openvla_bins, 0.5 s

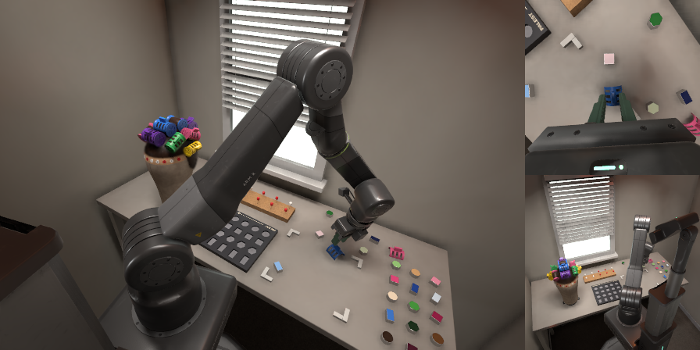R 248 209 805, -18 66 73, 89 -21 41, 24. Base. Camera 672, 6 -83 -56

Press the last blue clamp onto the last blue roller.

127 146 139 128 128 128 55 128 128 128
